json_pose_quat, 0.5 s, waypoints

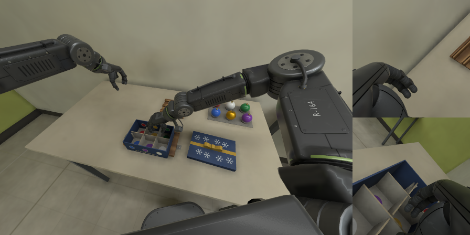R 457 15 78, 7 8 -99, 25 96 9, 30, tips 13 18 104, 20 60 105, 5 61 105, -8 34 55, -18 33 50. L 638 151 222, 0 -1 -100, -89 46 0, 38, tips 13 -14 104, 20 -64 105, 5 -64 105, -8 -34 56, -18 -33 50. Base. Camera 132 -14 527, 65 -12 -75, -18 -98 0
{"right": {"position": [0.457, 0.015, 0.078], "rotation": [0.028, 0.126, 0.991, 0.044], "gripper": 0.030, "thumb": [0.013, 0.018, 0.104], "index": [0.020, 0.060, 0.105], "middle": [0.005, 0.061, 0.105], "ring": [-0.008, 0.034, 0.055], "little": [-0.018, 0.033, 0.050]}, "left": {"position": [0.638, 0.151, 0.222], "rotation": [0.001, 0.519, -0.855, 0.003], "gripper": 0.038, "thumb": [0.013, -0.014, 0.104], "index": [0.020, -0.064, 0.105], "middle": [0.005, -0.064, 0.105], "ring": [-0.008, -0.034, 0.056], "little": [-0.018, -0.033, 0.050]}, "base": [0.000, 0.000, 0.000]}

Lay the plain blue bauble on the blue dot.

{"right": {"position": [0.481, -0.064, 0.123], "rotation": [0.023, 0.188, 0.981, 0.035], "thumb": [0.013, 0.017, 0.104], "index": [0.020, 0.061, 0.105], "middle": [0.005, 0.060, 0.105], "little": [-0.017, 0.033, 0.050]}, "left": {"rotation": [0.000, 0.519, -0.855, 0.002], "little": [-0.017, -0.033, 0.050]}}
